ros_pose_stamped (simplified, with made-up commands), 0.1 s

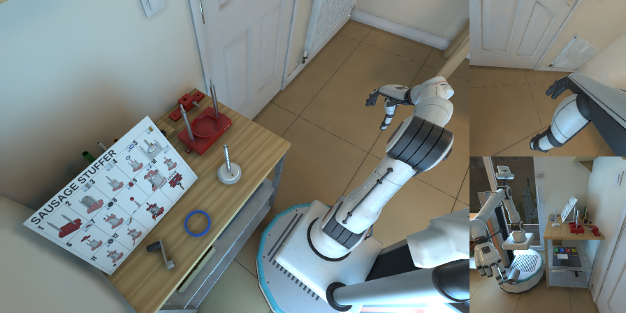R 168 -570 722, 0 1 -100, 71 -71 -1, 118, tips 22 -3 177, 34 136 178, 9 136 178, -14 57 94, -30 55 85. Base. Camera 157 374 1614, 36 -37 -86, -77 -63 -5
pose: {position: {x: 0.1682, y: -0.5703, z: 0.7220}, orientation: {x: -0.924, y: -0.383, z: -0.002, w: 0.005}}
gripper: {position: 0.1180}
thumb: {thumb_x: 0.0215, thumb_y: -0.0032, thumb_z: 0.1767}
index: {index_x: 0.0335, index_y: 0.1362, index_z: 0.1782}
middle: {middle_x: 0.0085, middle_y: 0.1361, middle_z: 0.1778}
ring: {ring_x: -0.0138, ring_y: 0.0565, ring_z: 0.0942}
little: {little_x: -0.0300, little_y: 0.0553, little_z: 0.0846}
base: {forward: 0.0000, left: 0.0000, turn_left: 0.000}

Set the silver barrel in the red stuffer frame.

pose: {position: {x: 0.1665, y: -0.5674, z: 0.7164}, orientation: {x: -0.921, y: -0.389, z: -0.006, w: 0.011}}
gripper: {position: 0.1183}
thumb: {thumb_x: 0.0214, thumb_y: -0.0039, thumb_z: 0.1769}
index: {index_x: 0.0334, index_y: 0.1366, index_z: 0.1782}
middle: {middle_x: 0.0085, middle_y: 0.1359, middle_z: 0.1778}
ring: {ring_x: -0.0138, ring_y: 0.0566, ring_z: 0.0941}
little: {little_x: -0.0298, little_y: 0.0552, little_z: 0.0844}
base: {forward: -0.0002, left: 0.0000, turn_left: 0.000}
